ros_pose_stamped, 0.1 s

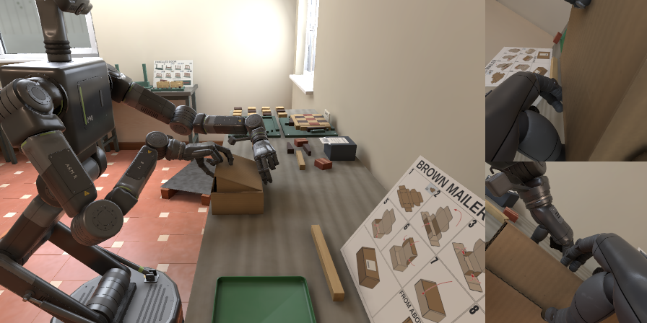R 465 5 887, 59 7 -81, 80 14 59, 58, tips 15 10 124, 23 83 125, 6 83 125, -10 39 65, -21 39 59. L 623 25 833, 30 -34 -89, 7 94 -34, 50, tips 15 -14 124, 23 -79 125, 6 -79 125, -10 -40 66, -21 -40 59. Base. Camera 556 -932 1304, -2 92 -39, 100 1 -2
right_pose: {position: {x: 0.4651, y: 0.0052, z: 0.8867}, orientation: {x: 0.614, y: 0.725, z: 0.228, w: 0.211}}
right_gripper: {position: 0.0584}
right_thumb: {thumb_x: 0.0153, thumb_y: 0.0097, thumb_z: 0.1244}
right_index: {index_x: 0.0233, index_y: 0.0831, index_z: 0.1251}
right_middle: {middle_x: 0.0059, middle_y: 0.0831, middle_z: 0.1252}
right_ring: {ring_x: -0.0097, ring_y: 0.0394, ring_z: 0.0653}
right_little: {little_x: -0.0210, little_y: 0.0392, little_z: 0.0593}
left_pose: {position: {x: 0.6233, y: 0.0250, z: 0.8333}, orientation: {x: 0.007, y: 0.972, z: -0.174, w: 0.156}}
left_gripper: {position: 0.0501}
left_thumb: {thumb_x: 0.0151, thumb_y: -0.0142, thumb_z: 0.1243}
left_index: {index_x: 0.0234, index_y: -0.0793, index_z: 0.1253}
left_middle: {middle_x: 0.0061, middle_y: -0.0793, middle_z: 0.1250}
left_ring: {ring_x: -0.0095, ring_y: -0.0399, ring_z: 0.0658}
left_little: {little_x: -0.0210, little_y: -0.0395, little_z: 0.0595}
base: {forward: 0.0000, left: 0.0000, turn_left: 0.000}

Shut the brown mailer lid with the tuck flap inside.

right_pose: {position: {x: 0.4682, y: 0.0043, z: 0.8837}, orientation: {x: 0.623, y: 0.745, z: 0.180, w: 0.155}}
right_gripper: {position: 0.0552}
right_thumb: {thumb_x: 0.0159, thumb_y: 0.0121, thumb_z: 0.1244}
right_index: {index_x: 0.0233, index_y: 0.0821, index_z: 0.1245}
right_middle: {middle_x: 0.0069, middle_y: 0.0834, middle_z: 0.1252}
right_ring: {ring_x: -0.0098, ring_y: 0.0396, ring_z: 0.0665}
right_little: {little_x: -0.0216, little_y: 0.0394, little_z: 0.0588}
left_pose: {position: {x: 0.6234, y: 0.0251, z: 0.8329}, orientation: {x: 0.009, y: 0.972, z: -0.174, w: 0.156}}
left_gripper: {position: 0.0503}
left_thumb: {thumb_x: 0.0152, thumb_y: -0.0137, thumb_z: 0.1243}
left_index: {index_x: 0.0243, index_y: -0.0791, index_z: 0.1253}
left_ring: {ring_x: -0.0096, ring_y: -0.0402, ring_z: 0.0653}
left_little: {little_x: -0.0212, little_y: -0.0395, little_z: 0.0592}
base: {forward: 0.0001, left: 0.0000, turn_left: 0.000}
